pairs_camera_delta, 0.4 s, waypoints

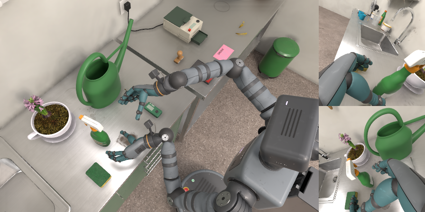R -115 11 867, -55 82 14, -62 -52 59, 96, tips 15 -12 123, 21 106 124, 4 106 126, -13 107 122, -28 103 103. L -183 157 954, -80 -17 57, 47 -77 43, 90, tips 15 5 125, 21 -99 126, 4 -99 126, -13 -99 122, -28 -99 105. Camera 1037, 4 -46 -89

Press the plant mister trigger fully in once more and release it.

R: position x=+0 y=+0 z=+0 rotation rx=+0.0 ry=+0.1 rz=+0.0 thumb thumb_x=+0 thumb_y=+0 thumb_z=+0 index index_x=+0 index_y=+0 index_z=+0 middle middle_x=+0 middle_y=+0 middle_z=+0 ring ring_x=+0 ring_y=+0 ring_z=+0 little little_x=+0 little_y=+2 little_z=+0 | L: position x=+7 y=+1 z=-5 rotation rx=-0.1 ry=+0.0 rz=+0.0 grip=+1 thumb thumb_x=+0 thumb_y=+0 thumb_z=+0 index index_x=+0 index_y=+1 index_z=+0 middle middle_x=+0 middle_y=-1 middle_z=+0 ring ring_x=+0 ring_y=+0 ring_z=+0 little little_x=+0 little_y=+0 little_z=+0
